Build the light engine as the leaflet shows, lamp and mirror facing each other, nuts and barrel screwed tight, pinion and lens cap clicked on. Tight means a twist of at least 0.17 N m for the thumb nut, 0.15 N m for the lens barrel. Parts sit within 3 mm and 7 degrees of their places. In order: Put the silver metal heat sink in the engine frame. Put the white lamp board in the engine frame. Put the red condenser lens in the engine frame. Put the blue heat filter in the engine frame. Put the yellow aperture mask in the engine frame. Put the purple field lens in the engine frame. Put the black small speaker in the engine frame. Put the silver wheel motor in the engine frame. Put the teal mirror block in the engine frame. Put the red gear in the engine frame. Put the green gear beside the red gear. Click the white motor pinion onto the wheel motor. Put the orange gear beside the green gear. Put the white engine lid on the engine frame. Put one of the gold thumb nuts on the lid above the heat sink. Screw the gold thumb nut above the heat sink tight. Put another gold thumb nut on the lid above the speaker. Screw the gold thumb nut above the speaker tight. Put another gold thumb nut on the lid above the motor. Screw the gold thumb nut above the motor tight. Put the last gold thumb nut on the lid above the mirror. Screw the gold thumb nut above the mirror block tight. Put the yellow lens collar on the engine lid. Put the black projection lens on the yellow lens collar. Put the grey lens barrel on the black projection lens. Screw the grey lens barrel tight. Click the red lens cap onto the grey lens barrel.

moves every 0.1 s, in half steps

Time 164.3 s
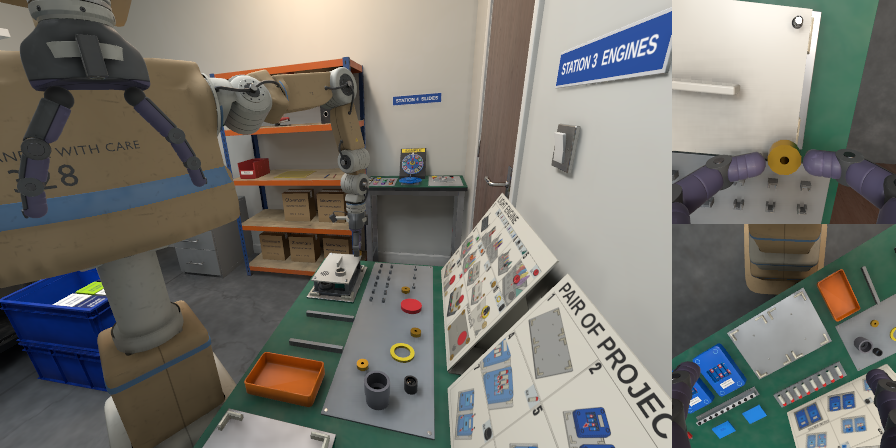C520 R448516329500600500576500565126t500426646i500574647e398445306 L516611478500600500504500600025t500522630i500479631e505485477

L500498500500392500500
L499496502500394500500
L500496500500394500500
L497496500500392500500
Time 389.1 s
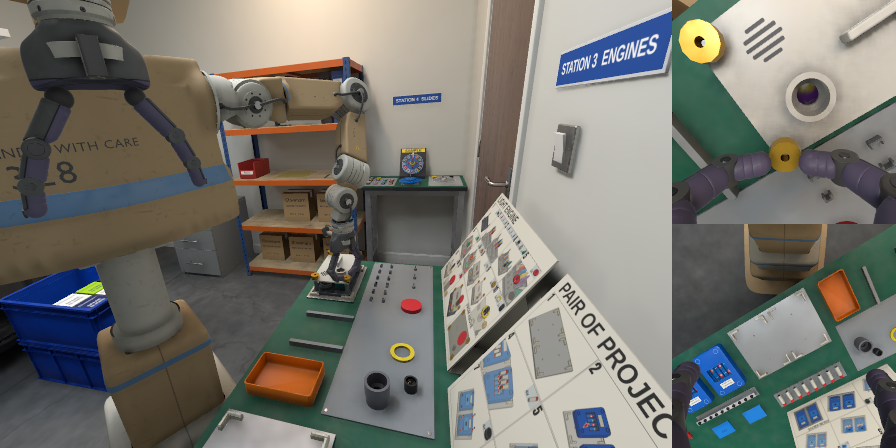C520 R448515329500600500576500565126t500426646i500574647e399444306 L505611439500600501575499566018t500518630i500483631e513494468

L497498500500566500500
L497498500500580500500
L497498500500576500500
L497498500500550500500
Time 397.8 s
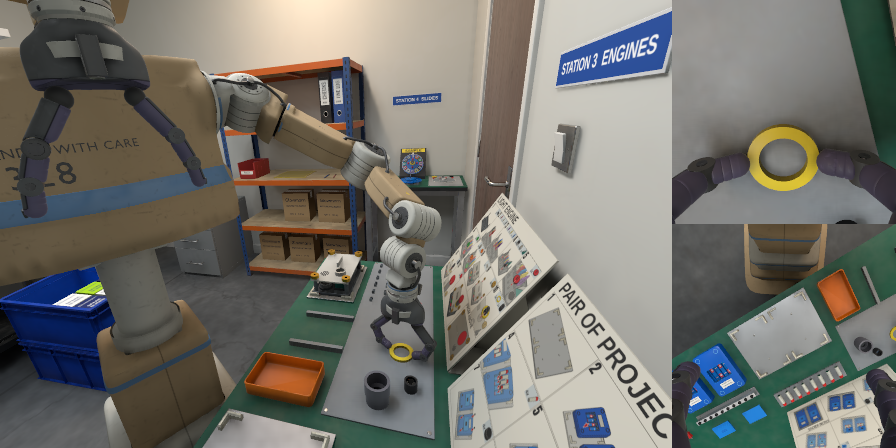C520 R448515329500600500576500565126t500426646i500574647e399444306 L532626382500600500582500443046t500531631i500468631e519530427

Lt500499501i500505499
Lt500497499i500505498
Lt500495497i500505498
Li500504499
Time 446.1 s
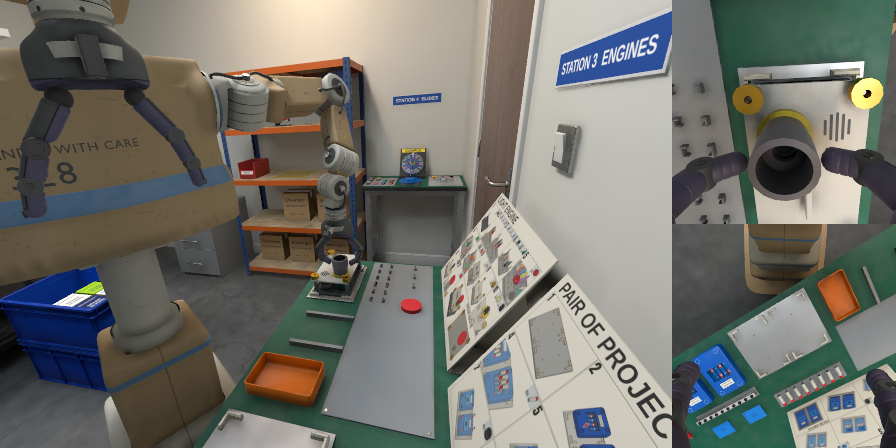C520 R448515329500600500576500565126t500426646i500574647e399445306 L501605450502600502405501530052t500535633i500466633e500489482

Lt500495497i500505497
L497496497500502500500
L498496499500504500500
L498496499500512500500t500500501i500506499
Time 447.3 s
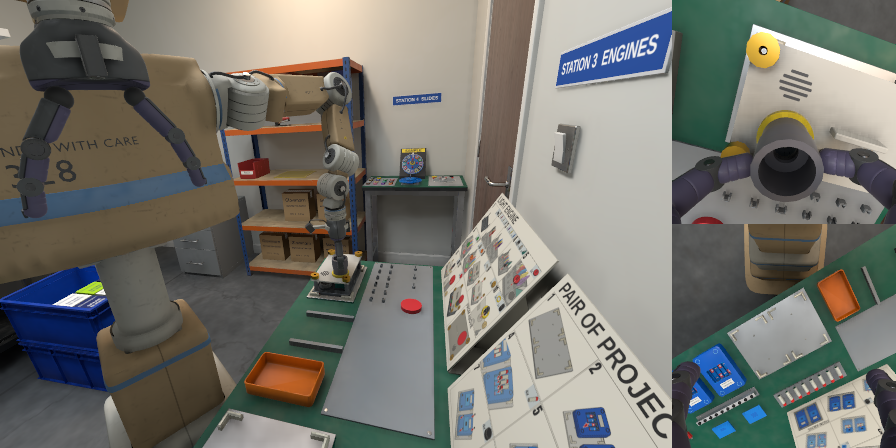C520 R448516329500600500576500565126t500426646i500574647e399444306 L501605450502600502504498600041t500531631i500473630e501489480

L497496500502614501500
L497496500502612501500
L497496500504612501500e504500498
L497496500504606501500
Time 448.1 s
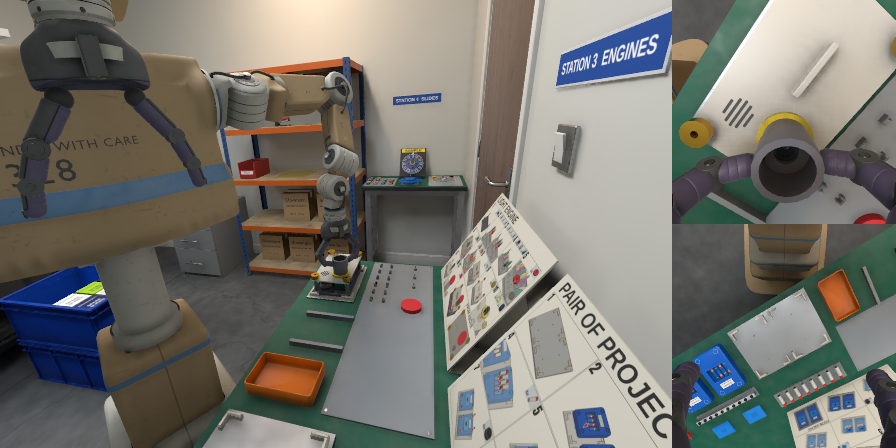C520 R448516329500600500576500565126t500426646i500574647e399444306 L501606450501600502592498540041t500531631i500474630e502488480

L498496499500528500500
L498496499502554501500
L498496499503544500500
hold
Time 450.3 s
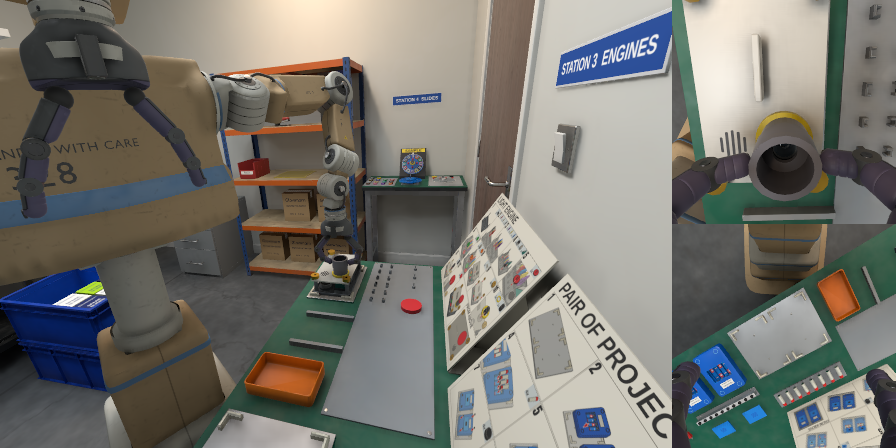C520 R448516329500600500576500565126t500426646i500574647e399445306 L501605450501600502597499474046t500533631i500470630e502488480

Lt500506505i500493505
Lt500502503
Li500497503
hold
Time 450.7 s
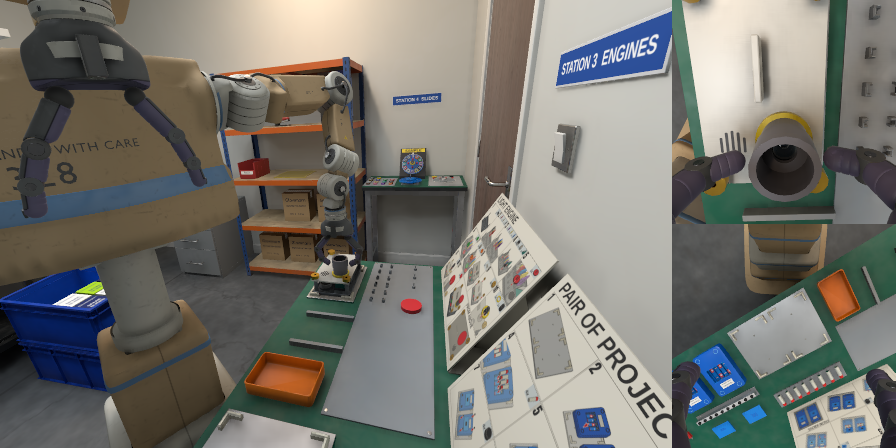C520 R448516329500600500576500565126t500426646i500574647e399445306 L501606450501600502596499474055t500536634i500464635e502488480

Lt500499500
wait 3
L497496500t500502501i500499501
Lt500511508i500490508
Lt500520512i500476512
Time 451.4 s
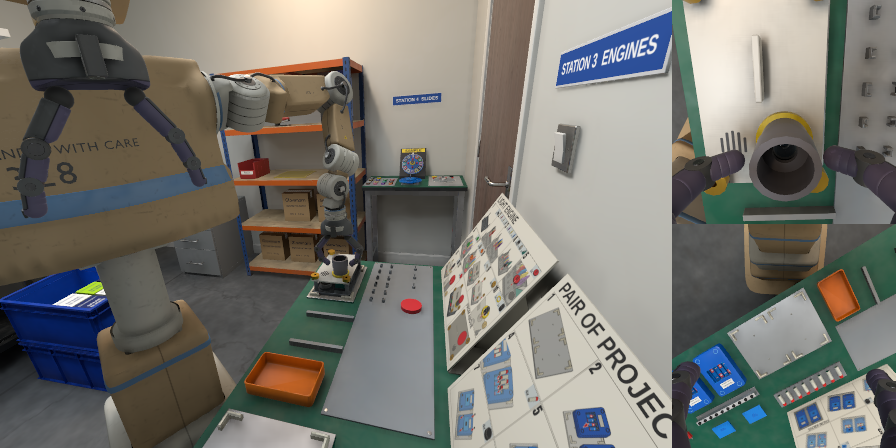C520 R448515329500600500576500565126t500426646i500574647e399445306 L501605450501600502596499474061t500539637i500462637e502488480

Lt500530510i500468510
Lt500525505i500473504
Lt500516501
Lt500508499
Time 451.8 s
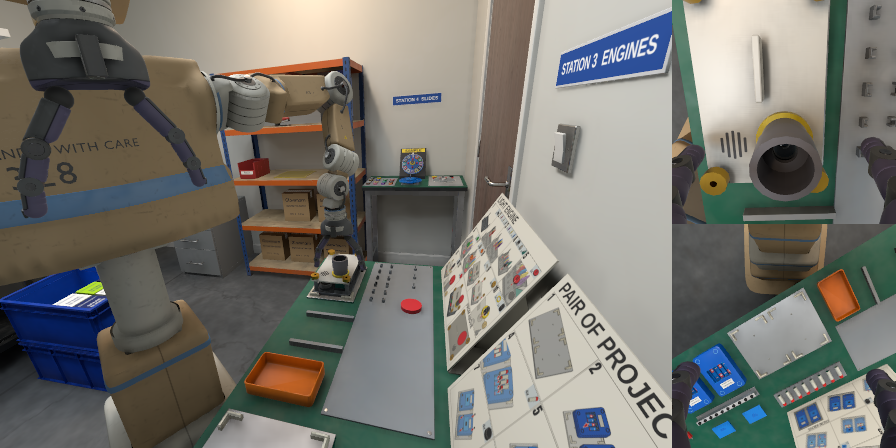C520 R448515329500600500576500565126t500426646i500574647e399445306 L501605450501600502596499474126t500571647i500427647e502488480

hold
hold
L497476500t500488500i500512500
L498454499t500488500
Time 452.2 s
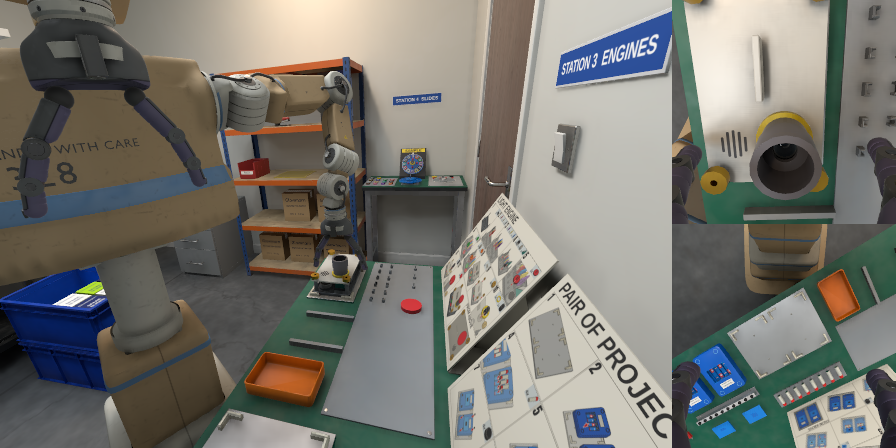C520 R448516329500600500576500565126t500426646i500574647e399445306 L501604450501600502596499474126t500571647i500429647e501487480

L507438495500494500500t500490499i500510499
L519438487500488500500t500493499i500510499
L549460470500482500500t500494500i500511500
L578484451500478500500t500494500i500512500
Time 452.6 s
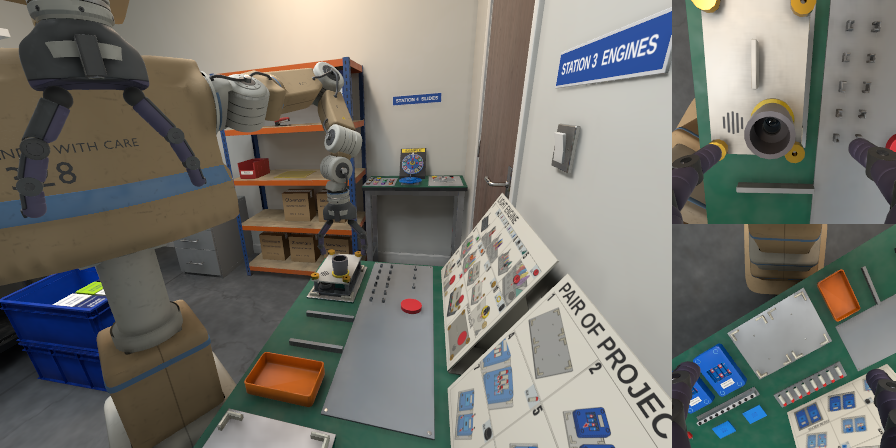C520 R447515329500600500576500565126t500426646i500574647e399445306 L506593447502600502598499481097t500558646i500444647e498482482

L598496436499476502500t500494500i500512500
L602496434499474502500t500493500i500512500
L602496434500474500500t500493500i500505500
L599496435498474499500t500492500i500505500
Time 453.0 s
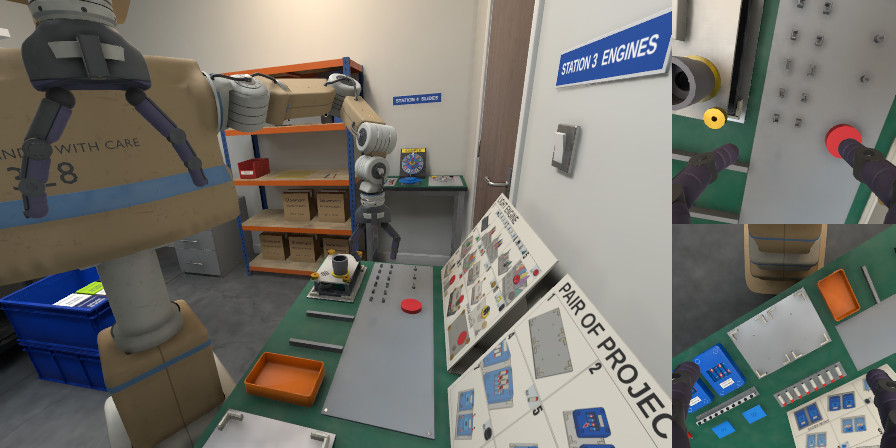C520 R448516329500600500576500565126t500426646i500574647e399445306 L527593434500600501600500499076t500550646i500457647e509491473

L595496436498476499500t500492500
L587502443498478499500t500501500i500501500
L560520459501482498500t500501500i500507499
L531540479501484498500t500496500i500501500
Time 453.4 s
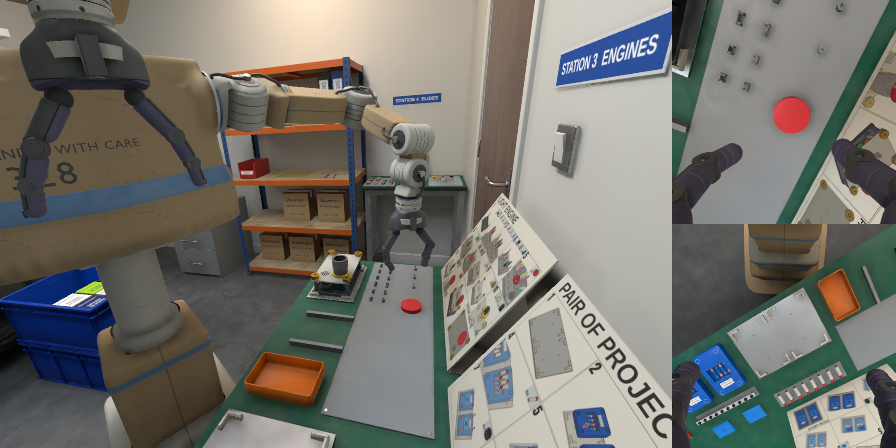C520 R448515329500600500576500565126t500426646i500574647e398444306 L545595423499600500599501515069t500546646i500460646e518499461

L508552494500488497500t500496500e513520472
L500556500498488499500t500495500
L497554500
L495556503
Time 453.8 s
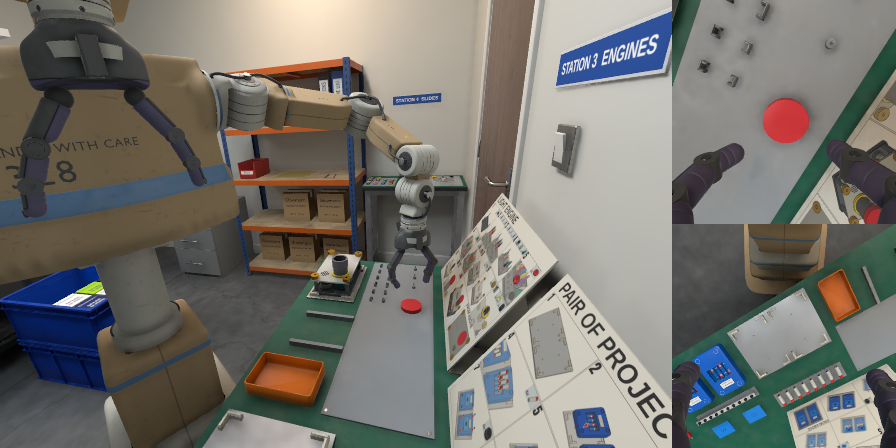C520 R448515329500600500576500565126t500426646i500574647e399444306 L547607422499600500597501523063t500541646i500461647e521504455

L497550500500500497500
L497542500
L497524500
hold
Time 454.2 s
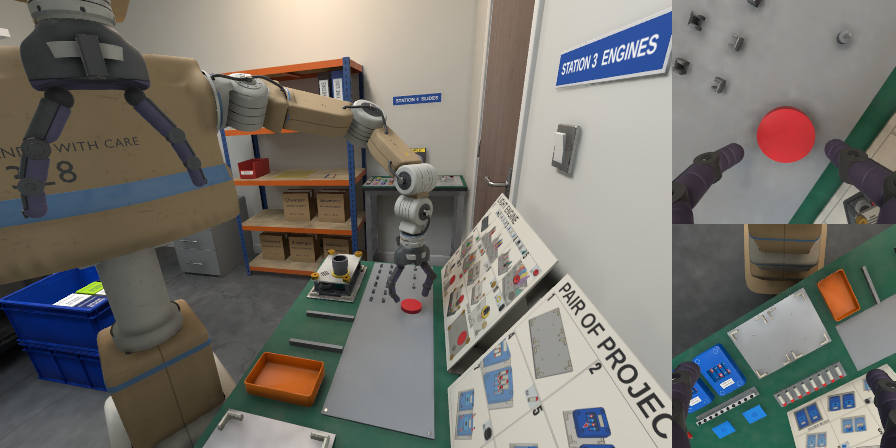C520 R448515329500600500576500565126t500426646i500574647e399444306 L547616422499600500597501523063t500540646i500461647e521508452

hold
hold
L497508503
L497522503
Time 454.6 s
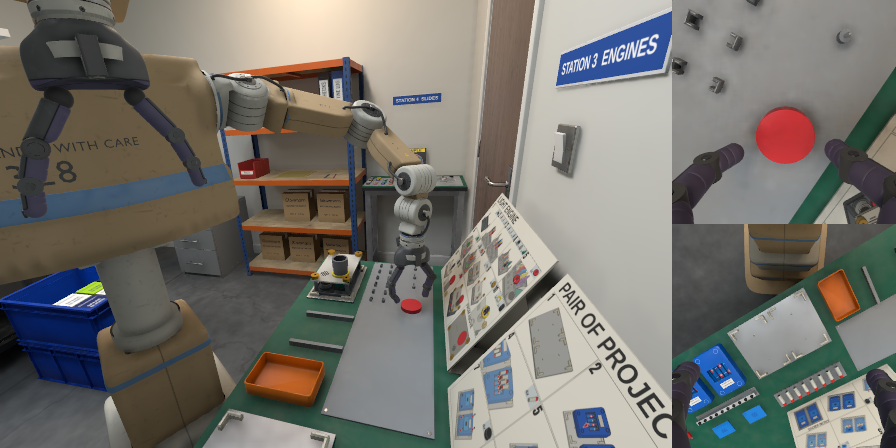C520 R448515329500600500576500565126t500426646i500574647e399444306 L547617422500600500597500523063t500540646i500461647e521509452

L497528500
L498524499
L497514500
hold
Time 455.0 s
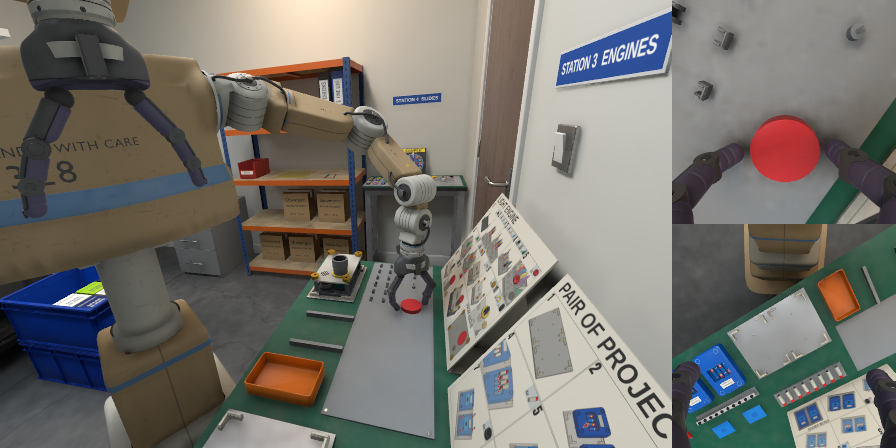C520 R448516329500600500576500565126t500426646i500574647e399444306 L547623422499600500597501523063t500540646i500460647e521512450

hold
Lt500495500i500505500
hold
Lt500495500i500505500
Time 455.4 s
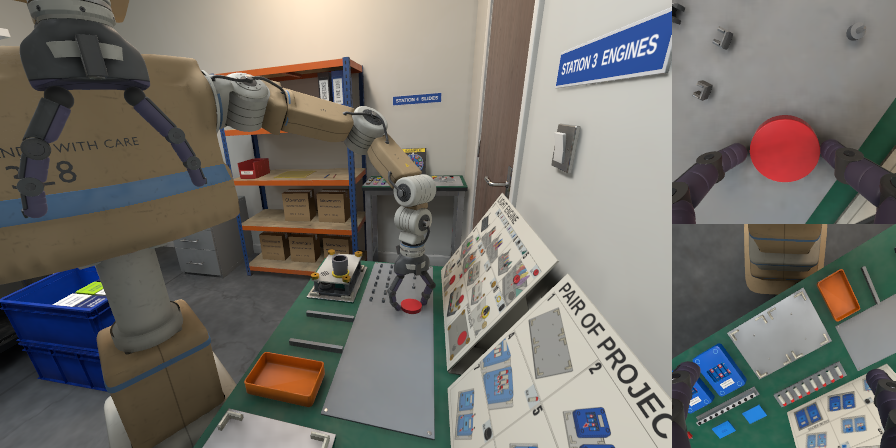C520 R448515329500600500576500565126t500426646i500574647e399444306 L547623422500600500597500523056t500536646i500464647e521512450

Lt500495500i500505500
Lt500495500i500505500
Lt500498500i500501500
Lt500493498i500510498
Lt500487496i500520495
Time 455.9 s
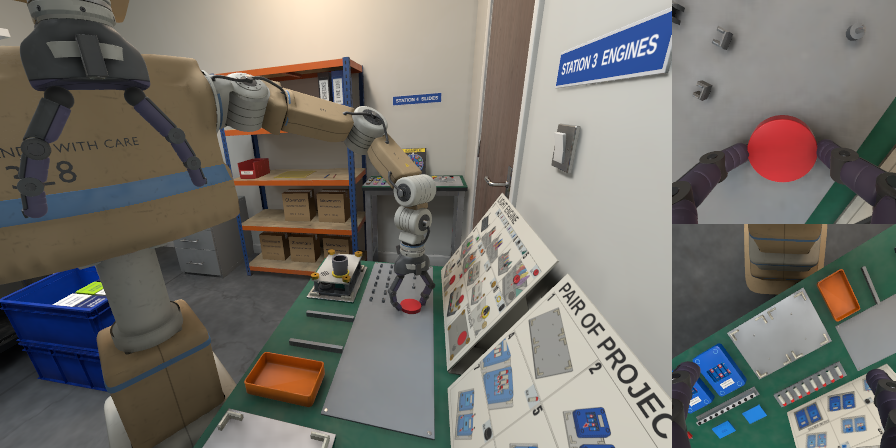C520 R448515329500600500576500565126t500426646i500574647e399444306 L547623422500600500597500523050t500532646i500466646e521512450

L496492502t500482495i500528492
L496472502
L497450500t500482495i500528492
L498426499500498500500
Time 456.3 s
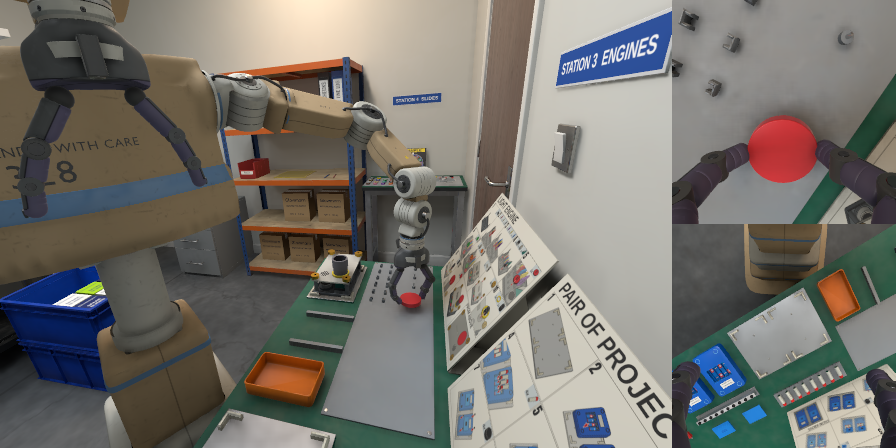C520 R448515329500600500576500565126t500426646i500574647e399444306 L547616422500600500597500524048t500532646i500467646e521509452

L497408500500496500500
L492402504500488500500
L481404510500482500500
L453424528502476501500
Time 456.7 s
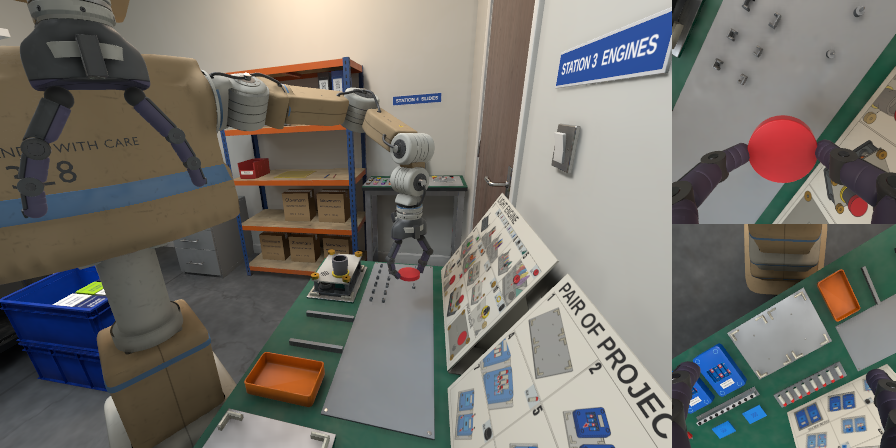C520 R448515329500600500576500565126t500426646i500574647e399444306 L544597424501600500594499533048t500532646i500467646e518500460

L425446546502474501500
L403470559500472503500
L391488568499470502500e446460564
L387496569499470502500e440464559
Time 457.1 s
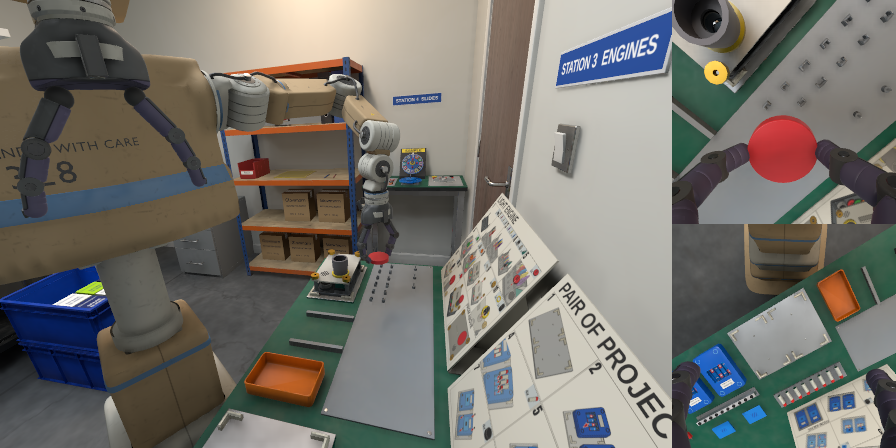C520 R448516329500600500576500565126t500426646i500574647e399444306 L525592436501600500586499551048t500532646i500467646e509490474

L389498566499470502500
L396500564500472503500
L410502555500476503500
L432510540499484502500
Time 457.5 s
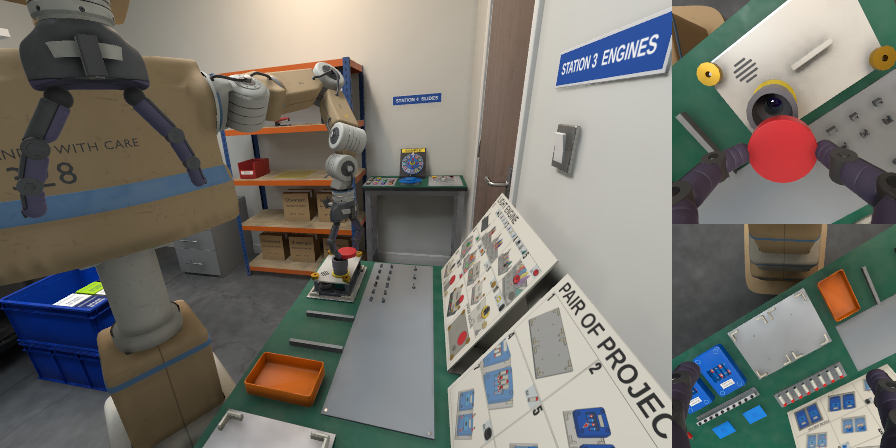C520 R448515329500600500576500565126t500426646i500574647e399445306 L505593448501600501575499567048t500532646i500467646e497482483

L456514528499490502500
L477510515
L491502505500498500500
L497498500
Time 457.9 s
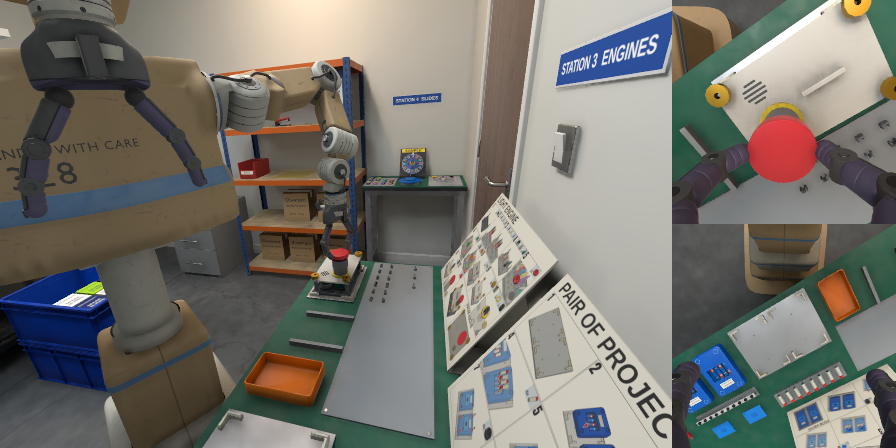C520 R448516329500600500576500565126t500426646i500574647e399445306 L501595451500600500573500569048t500532646i500467646e495481484

hold
L497498500
L498502499
L498504499
L498506499
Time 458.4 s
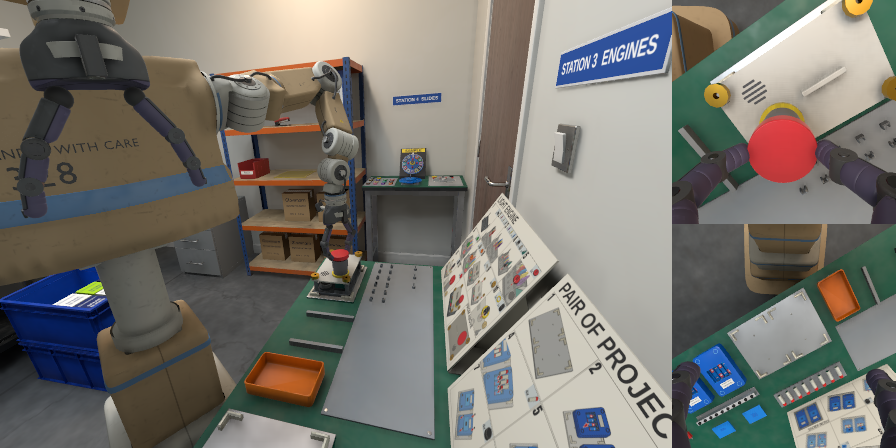C520 R448515329500600500576500565126t500426646i500574647e399445306 L501596451500600500572500569048t500532646i500467646e495481484

L497508497
L498510499
L497508500
hold
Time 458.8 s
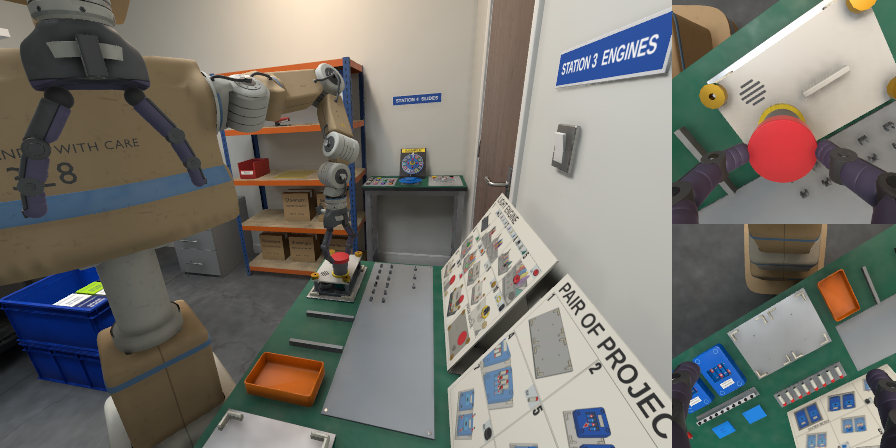C520 R448516329500600500576500565126t500426646i500574647e399445306 L501598450500600500573500569048t500532646i500467646e497483483

hold
L497498500
hold
Lt500478494i500532490
L497500500t500468488i500546480
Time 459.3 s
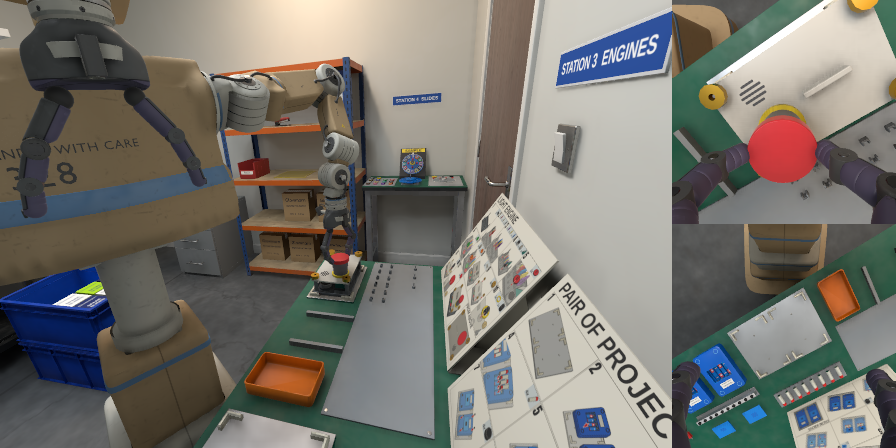C520 R448515329500600500576500565126t500426646i500574647e399445306 L501599450500600500573500569048t500531646i500467646e497483483

L497502500t500467487i500547478
L497504500t500466486i500548477
L497506500
L497506500
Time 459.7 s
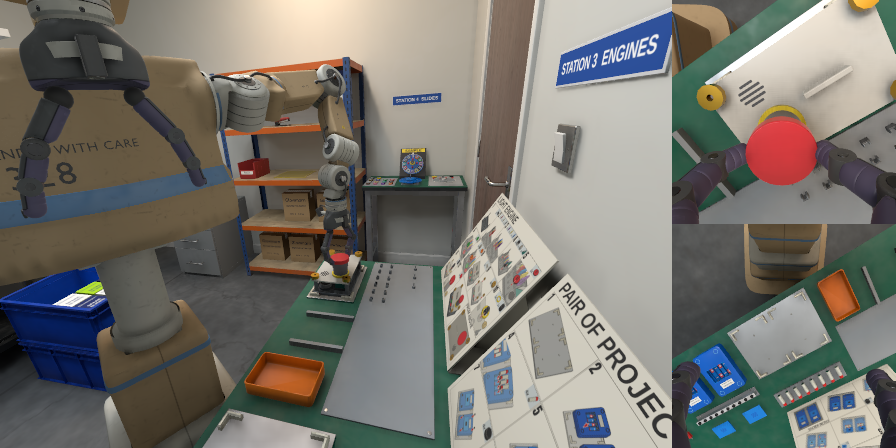C520 R448516329500600500576500565126t500426646i500574647e399445306 L501600450500600500573500569046t500530645i500467646e498484483

L497506500
L497506500
L497508500
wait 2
L497498500
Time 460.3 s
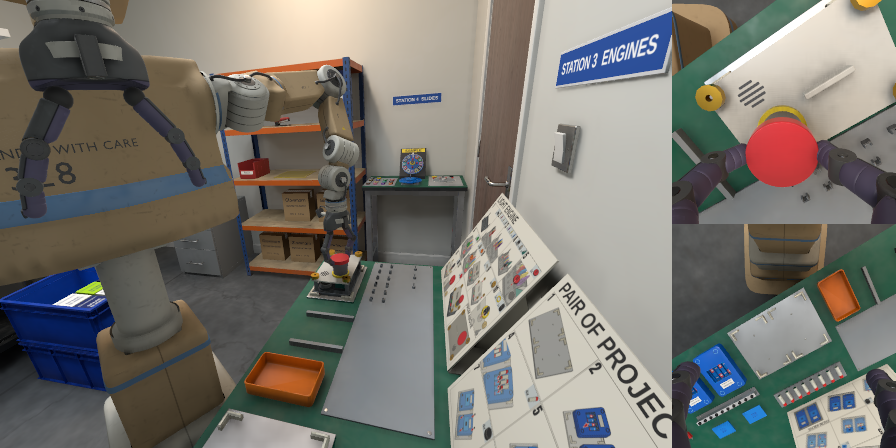C520 R448516329500600500576500565126t500426646i500574647e399445306 L501600450500600500572500569046t500530645i500468645e498484482

hold
hold
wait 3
L497496500
L497492500
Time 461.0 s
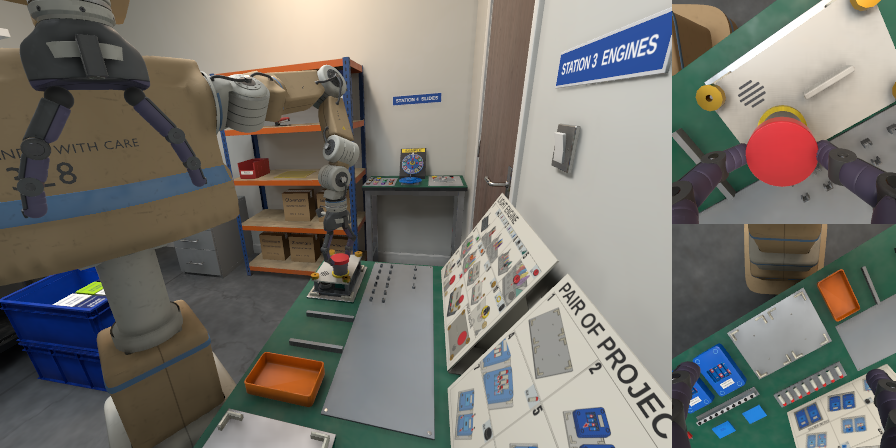C520 R448516329500600500576500565126t500426646i500574647e399445306 L501600450500600500572500569046t500530645i500468646e498484482

hold
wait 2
L496496499
L497498500
L497498500
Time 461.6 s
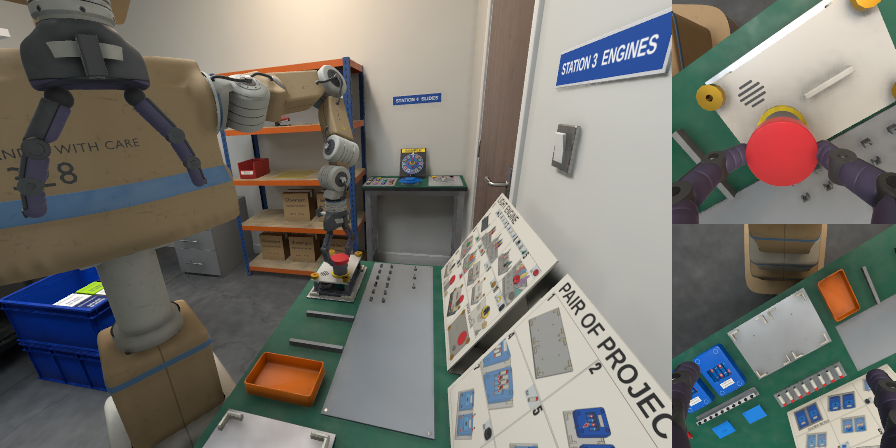C520 R448515329500600500576500565126t500426646i500574647e398445306 L501600450500600500573500569046t500530645i500468646e498484482

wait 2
Lt500483496i500526493
Lt500501500i500501500
Lt500502500i500498500
Lt500504500i500497500
Lt500508500i500493500
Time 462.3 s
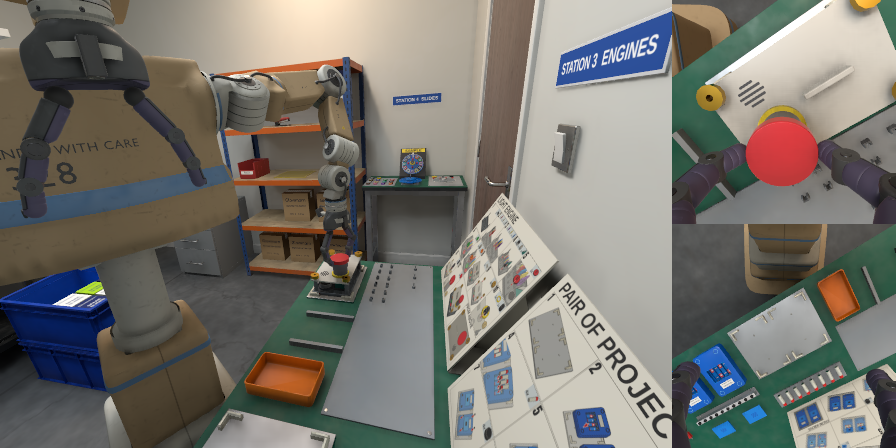C520 R448516329500600500576500565126t500426646i500574647e399445306 L501600450500600500573500569052t500534645i500465646e498484482

Lt500509500i500492500
Lt500506501i500495501
hold
Li500501500
Li500501500
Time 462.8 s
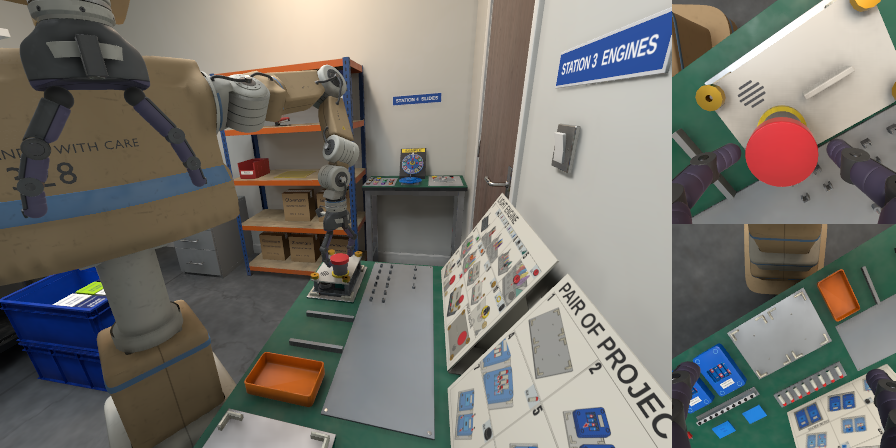C520 R448515329500600500576500565126t500426646i500574647e399445306 L501600450500600500573500569067t500542646i500459647e498484482

Le508496494
Le517488486
L497498500e524488478
Le525486477
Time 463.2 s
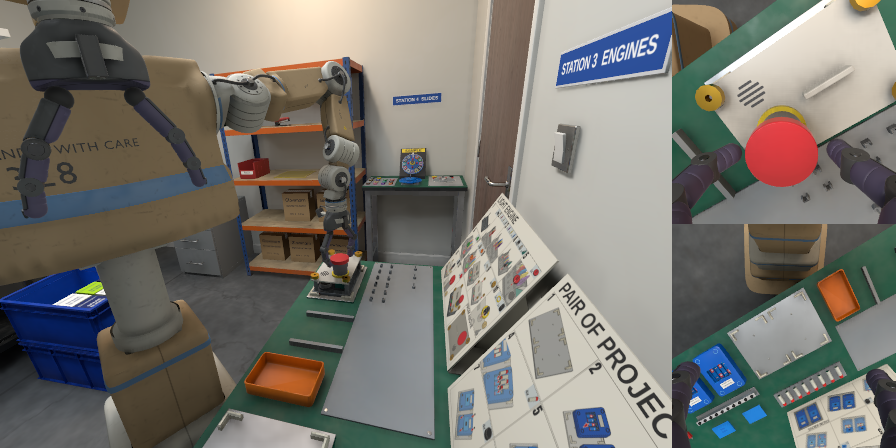C520 R448516329500600500576500565126t500426646i500574647e399445306 L501600450500600500573500569066t500542646i500459647e501482480

Le525484477
Le523488475
Le523488475
Le522492474
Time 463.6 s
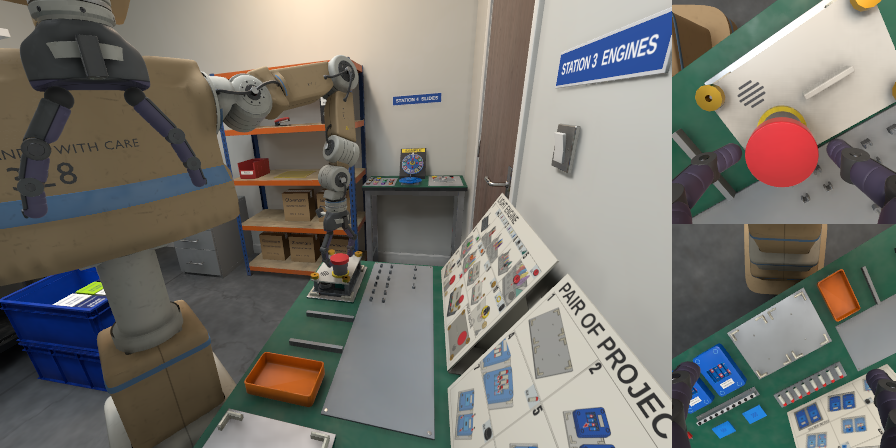C520 R448515329500600500576500565126t500426646i500574647e399445306 L501600450500600500573500569066t500542646i500459647e506479475

Le522492474
Le521492476
Le519490477
Le520494473
